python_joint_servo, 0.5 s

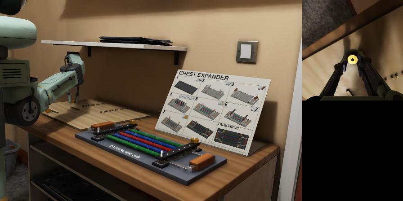R joints -20 105 -93 41 -78 99 2, 740 448 34, 0 0 -100, 86 -51 0, 26. Torso joints 557. Base. Camera -174 -944 354, 75 64 -19, 66 -75 5
arm.servo_j([-0.351, 1.831, -1.629, 0.718, -1.358, 1.729, 0.036])
arm.gripper.move(0.026)
torso.move(0.557)
base.move(0.000, 0.000, 0.000)

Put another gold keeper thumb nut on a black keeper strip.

arm.servo_j([-0.300, 1.846, -1.612, 0.802, -1.347, 1.732, 0.018])
arm.gripper.move(0.016)
